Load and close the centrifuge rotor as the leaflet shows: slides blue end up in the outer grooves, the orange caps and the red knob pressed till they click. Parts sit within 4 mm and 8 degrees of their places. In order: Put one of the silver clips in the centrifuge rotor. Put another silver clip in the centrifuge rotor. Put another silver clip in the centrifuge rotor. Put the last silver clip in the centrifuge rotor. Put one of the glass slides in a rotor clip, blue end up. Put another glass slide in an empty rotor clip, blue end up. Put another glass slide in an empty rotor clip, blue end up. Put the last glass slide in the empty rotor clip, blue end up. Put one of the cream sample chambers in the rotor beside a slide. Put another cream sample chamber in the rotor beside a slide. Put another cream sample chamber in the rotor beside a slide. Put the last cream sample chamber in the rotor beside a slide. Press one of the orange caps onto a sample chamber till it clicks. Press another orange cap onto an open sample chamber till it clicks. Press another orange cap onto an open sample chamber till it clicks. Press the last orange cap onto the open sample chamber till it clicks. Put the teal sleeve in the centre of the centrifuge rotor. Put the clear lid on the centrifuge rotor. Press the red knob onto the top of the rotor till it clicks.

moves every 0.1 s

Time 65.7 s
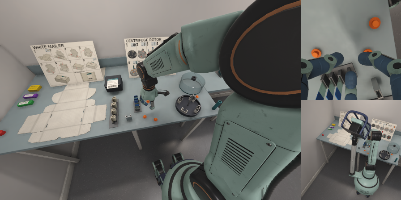C553 R496624336502600500444501417025t500479647i518510647m482510646e535509279 E483553

R451502479499458501500
R451504479500458501500
R452505479500459501500
R458505481499464501500
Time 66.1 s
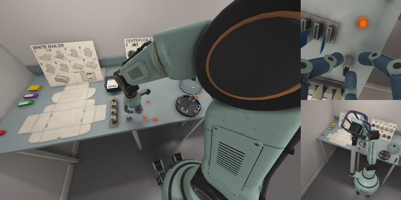C553 R475625327501600501504501400025t500479647i518510647m482510646e528511280 E483553

R465507484499470501500
R476508490499480501500
R486508494499487501500
R494504497
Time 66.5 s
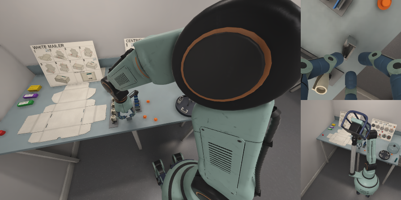C553 R466628323501600500531500405025t500479647i518510647m482510646e522514281 E483553

hold
hold
hold
R502508500500502500500
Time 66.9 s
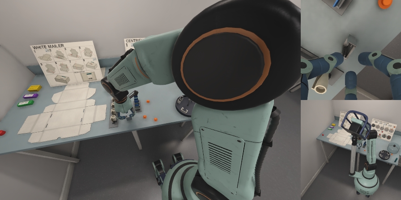C553 R466629323500600500531500405025t500479647i518510647m482510646e522514281 E483553

R504517500500503500500
R502520500
R501519500
R500512500
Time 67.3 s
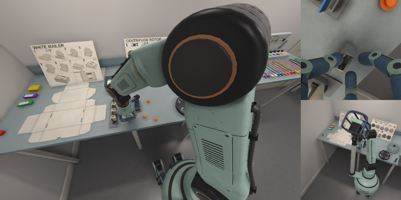C553 R467636323500600500529500404025t500479647i518510647m482510646e519516284 E483553

R500504500
hold
hold
Rt500505500i495498500m504498500
hold
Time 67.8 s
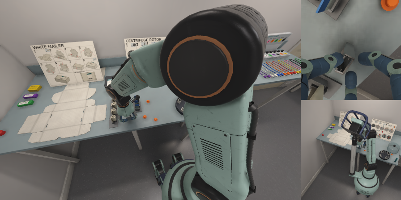C553 R467637323500600500529500404023t500481647i517510647m483510646e519516285 E483553

Rt500505500i495497500m504498500
Rt500505500i495497500m504498500
Rt500505500i495497500m504498500
Rt500505500i495497500m504498500
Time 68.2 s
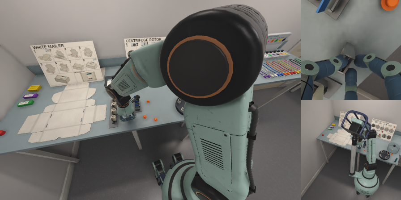C553 R467637323500600500529500404010t500487647i511507647m488507646e519516284 E483553

Rt500505500i495497500m504497500
Rt500500499i499499499m504497500
Rt500499499i500499499m504497500
Rt500500499m505497499
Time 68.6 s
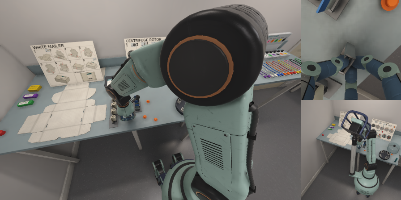C553 R467637323500600500529500404005t500488647i508506647m492505647e519516284 E483553

Rt500504498i496497498m502498498
Rt500508496i491494495m506496495
Rt500512495i487492492m510493493
Rt500512494i487492492m511492492
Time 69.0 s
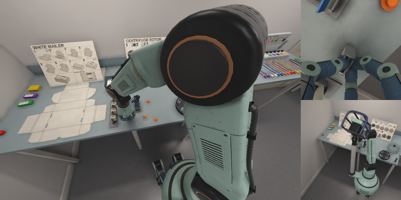C553 R467637323500600500529500404001t500490646i506504646m494504646e519516284 E483553

R501498500i489492493
R504489500500502500500
R512479502500504500500m512492492
R530474505501509500500
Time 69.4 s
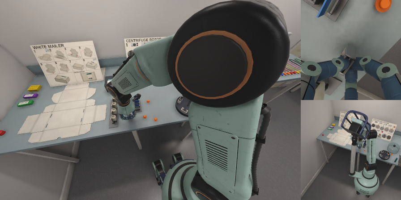C553 R469633323500600500526500404000t500490646i506504646m494504646e522514282 E483553

R549473507501515500500
R560478509501519500500
R564484510501520500500
R565489510501521499500
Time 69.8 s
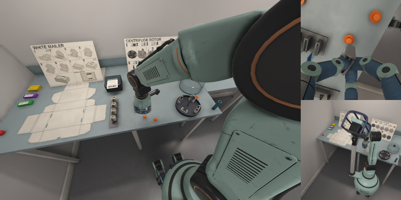C553 R493623327499600502500502400000t500490646i506504646m494504646e537507273 E483553

R566492510501521498500
R567495510501521498500
R567498510501522498500
R567501510501521498500
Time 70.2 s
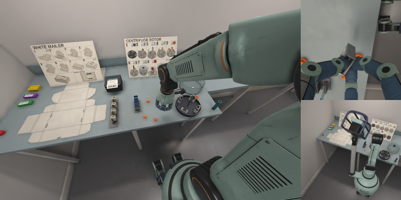C553 R518621330500600503473503404000t500490646i506504646m494504646e545505265 E483553

R566503510501521498500
R560506510501519498500
R552509508500516498500
R538513506500512498500
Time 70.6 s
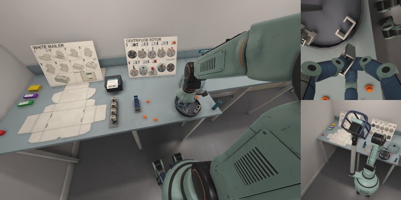C553 R547623335502600503444504418000t500490646i506504646m494504646e545505266 E483553

R523513504500507498500t500510495i491491494m512491492
R510509502500503499500
hold
R500500500501500499500
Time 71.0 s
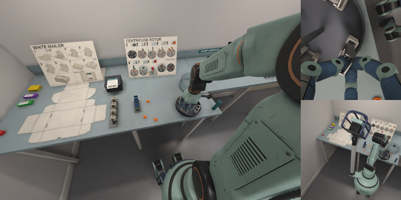C553 R553627336503600503438504422000t500490646i506504646m494504646e546506270 E483553

hold
R500500500
hold
R500502499499500499500
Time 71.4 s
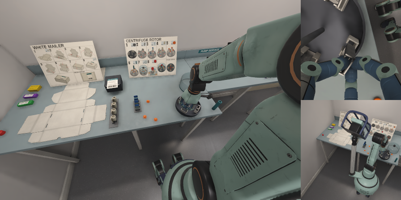C553 R553627336504600503438505421000t500490646i506504646m494504646e546506269 E483553

R500504499498501498500
R500506499499501498500
R500506500m512491491
R500506500
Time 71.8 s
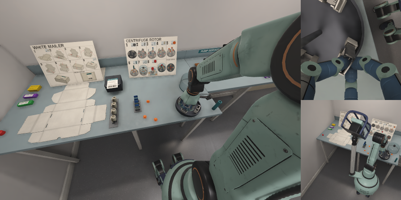C553 R553629335506600502438506422000t500490646i506504646m494504646e546506271 E483553

R500505500
R500505500i488493491m511493492
R500506500
R500506500
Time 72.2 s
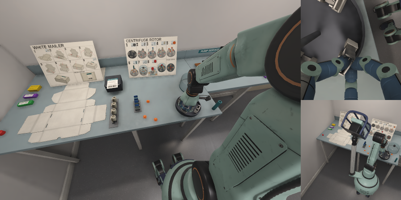C553 R553631335506600502438506422000t500490646i506504645m494504645e546507273 E483553

R500506500i488492492
R500505500
R500505500
R500506500
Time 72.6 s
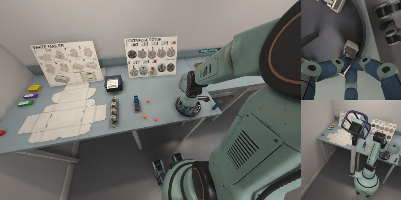C553 R553634335506600502438506422000t500490646i506504645m494504645e546507275 E483553

R500505500
hold
hold
Rt500508496i491494495m509494495
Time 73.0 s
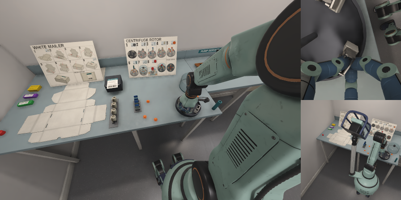C553 R553635335506600502438506422000t500490646i506504645m494504645e546508276 E483553

Rt500503498i497498498m503498498
Rt500499500i501500500m499500500
R500500500t500497500i503501500m497501500
Rt500495500i504502500m496502500
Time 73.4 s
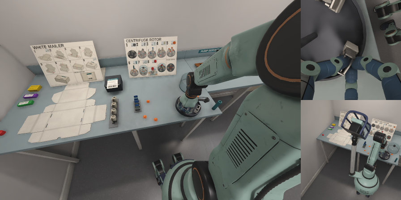C553 R553635335506600502438506422003t500488647i507505646m493505646e546508276 E483553

Rt500491500i508504500m491505500
Rt500494500i508504501
Rm494503501
R500498500
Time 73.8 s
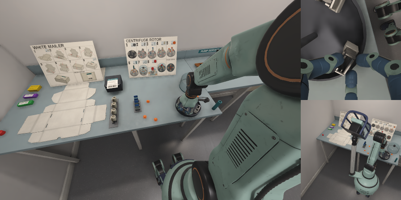C553 R553635335506600502438506422021t500480646i515509646m485510646e546508276 E483553

R500488500
R497477500499499500500i501500500
R481468504499494500500
R463466510500488501500
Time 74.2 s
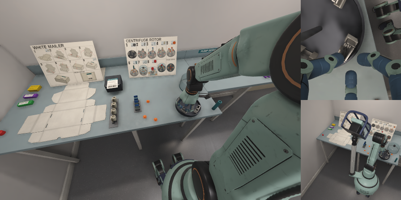C553 R552628336506600501439505421022t500480646i516509647m484510647e545506270 E483553

R449474514500484501500
R441483517499482502500
R437490519499480502500
R438493518499480502500
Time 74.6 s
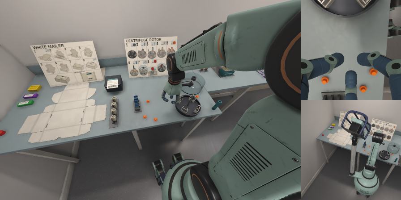C553 R526617343505600503464504407023t500480646i516509647m484510647e543507272 E483553

R437495518499480502500
R436497518499480502500
R436500518499480502500
R437502518499480503500
